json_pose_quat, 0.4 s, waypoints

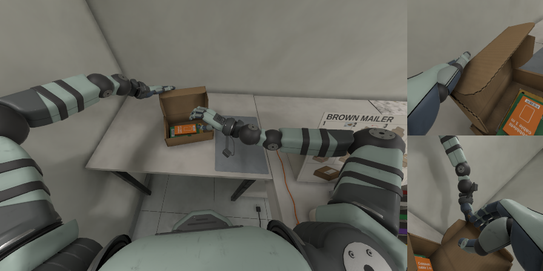R 472 -4 945, 42 68 -60, 32 52 80, 33, tips 13 17 104, 17 62 105, 4 63 105, -10 63 102. L 620 115 920, -16 -51 -84, -94 35 -3, 25, tips 47 -87 62, 23 -121 81, 4 -130 85, -15 -120 84. Base. Head -5 54. Camera 128 -6 1338, 58 -5 -81, -8 -100 0
{"right": {"position": [0.472, -0.004, 0.945], "rotation": [0.121, 0.243, 0.862, 0.428], "gripper": 0.033, "thumb": [0.013, 0.017, 0.104], "index": [0.017, 0.062, 0.105], "middle": [0.004, 0.063, 0.105], "ring": [-0.010, 0.063, 0.102]}, "left": {"position": [0.620, 0.115, 0.920], "rotation": [0.222, 0.545, -0.790, 0.171], "gripper": 0.025, "thumb": [0.047, -0.087, 0.062], "index": [0.023, -0.121, 0.081], "middle": [0.004, -0.130, 0.085], "ring": [-0.015, -0.120, 0.084]}, "base": [0.000, 0.000, 0.000], "head": [-0.080, 0.948]}

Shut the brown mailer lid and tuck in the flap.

{"right": {"position": [0.471, -0.003, 0.944], "gripper": 0.034, "index": [0.017, 0.061, 0.105]}, "left": {"position": [0.568, 0.115, 0.911], "rotation": [0.154, 0.493, -0.828, 0.216], "gripper": 0.024, "index": [0.022, -0.121, 0.081], "middle": [0.004, -0.128, 0.087], "ring": [-0.015, -0.122, 0.081]}}
